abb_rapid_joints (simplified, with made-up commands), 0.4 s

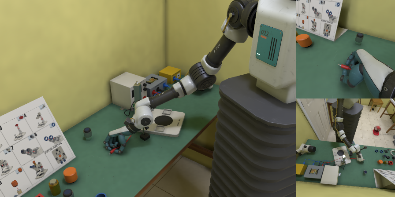R joints 5 28 59 -157 20 -126, 490 -376 717, 42 32 -85, 60 -80 0, 8, tips 18 31 106, 18 63 107, 6 43 74, -10 40 66, -21 39 59. Torso joints 419. Base. Camera 705 592 1570, -33 -80 -51, -92 40 -4
MoveAbsJ [5.0,27.7,59.3,-156.9,20.4,-125.5], v10, fine, tool0;
g_MoveTo 7.5;
Set_thumb [17.7,30.7,106.2];
Set_index [17.7,63.1,107.5];
Set_middle [6.5,43.3,74.4];
Set_ring [-9.8,40.2,66.0];
Set_little [-21.1,39.1,59.4];
Set_torso [419.1];
Set_base [0.0,0.0,0.0];

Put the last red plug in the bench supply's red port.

MoveAbsJ [5.0,27.6,59.0,-156.9,20.3,-125.7], v10, fine, tool0;
g_MoveTo 0.3;
Set_thumb [17.7,35.7,106.2];
Set_index [18.7,59.1,107.5];
Set_middle [5.7,43.7,74.3];
Set_ring [-9.8,40.2,65.5];
Set_little [-20.9,39.0,59.3];
Set_base [0.1,0.0,0.0];
